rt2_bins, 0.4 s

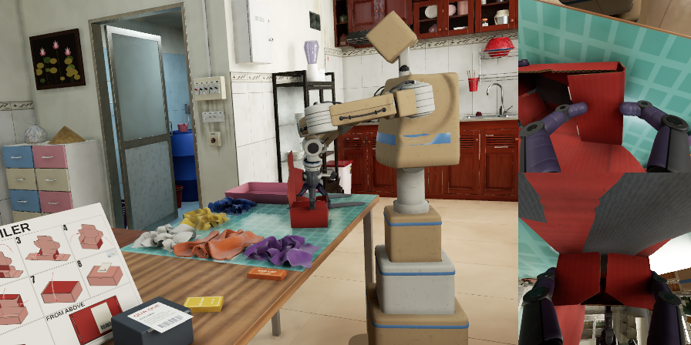R 376 -124 835, 1 74 -67, -100 2 0, 126, tips 0 -76 145, 0 72 147. L 363 63 880, 4 -19 -98, 2 98 -19, 43, tips 0 28 126, 0 -31 130. Base. Camera 284 1731 1287, 16 -97 -16, -99 -15 -7

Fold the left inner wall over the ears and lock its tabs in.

0 128 128 128 128 128 128 19 128 128 128 128 128 128 140 129 113 160 90 130 208 128 119 128 128 138 128 128 128 128
